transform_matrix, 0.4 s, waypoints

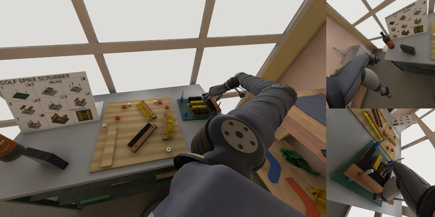R 201 -766 81, 18 -19 -97, 74 68 0, 64, tips 15 5 124, 24 84 125, 6 84 125, -10 43 56, -22 42 51. L 401 303 462, 0 0 -100, -100 0 0, 96, tips 15 12 123, 21 -106 124, 4 -106 125, -13 -107 122, -28 -104 102. Base. Head -52 44. Camera 100 -66 604, 44 -56 -70, -79 -61 0
right matrix: -0.654 0.735 0.178 0.201 0.710 0.678 -0.190 -0.766 -0.260 0.002 -0.966 0.081; gripper: 0.064; thumb: 0.015 0.005 0.124; index: 0.024 0.084 0.125; middle: 0.006 0.084 0.125; ring: -0.010 0.043 0.056; little: -0.022 0.042 0.051
left matrix: 0.001 -1.000 0.000 0.401 -1.000 -0.001 0.000 0.303 0.000 0.000 -1.000 0.462; gripper: 0.096; thumb: 0.015 0.012 0.123; index: 0.021 -0.106 0.124; middle: 0.004 -0.106 0.125; ring: -0.013 -0.107 0.122; little: -0.028 -0.104 0.102
base: 0.000 0.000 0.000
head: -0.913 0.775

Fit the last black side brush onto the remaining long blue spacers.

right matrix: -0.810 0.546 0.214 0.222 0.529 0.838 -0.133 -0.716 -0.252 0.005 -0.968 0.134; gripper: 0.072; thumb: 0.015 0.003 0.124; index: 0.024 0.090 0.125; middle: 0.006 0.090 0.125; ring: -0.010 0.040 0.063; little: -0.021 0.039 0.058
left matrix: 0.001 -1.000 0.000 0.401 -1.000 -0.001 -0.001 0.303 0.001 0.000 -1.000 0.462
